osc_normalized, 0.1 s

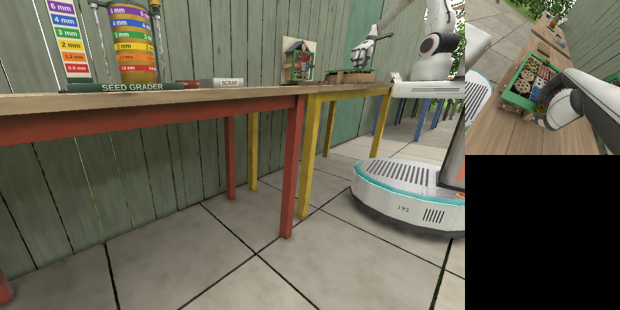R 443 -207 919, 1 4 -100, 31 95 5, 33, tips 21 39 177, 34 94 179, 9 94 178, -14 57 94, -30 55 85. Base. Camera 29 1580 807, 66 -67 -33, -71 -70 -2

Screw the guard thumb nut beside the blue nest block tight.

[0.000, 0.000, 0.000, 0.000, 0.000, 0.000, 0.63, 0.001, 0.043, 0.000, 0.000, -0.044, 0.000, 0.000, -0.038, 0.000, 0.000, 0.000, 0.000, 0.000, 0.000, 0.000, 0.000, 0.000, 0.000]
